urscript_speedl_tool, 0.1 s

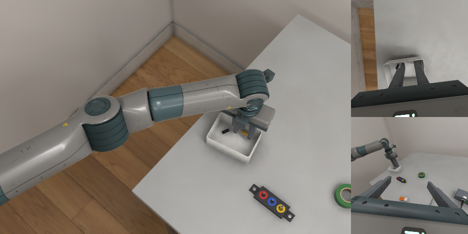R 336 908 63, -10 45 89, 94 34 -7, 128. L 137 1106 514, 3 100 5, 87 0 -49, 32. Camera 1147, -4 89 45, 100 5 0

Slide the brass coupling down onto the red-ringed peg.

speedl(in_tool([0.000, 0.000, 0.000, 0.00, 0.00, 0.00]), a=5) # right
rq_move(0) # right
speedl(in_tool([-0.002, -0.002, 0.056, 0.00, 0.00, 0.00]), a=5) # left
rq_move(192) # left
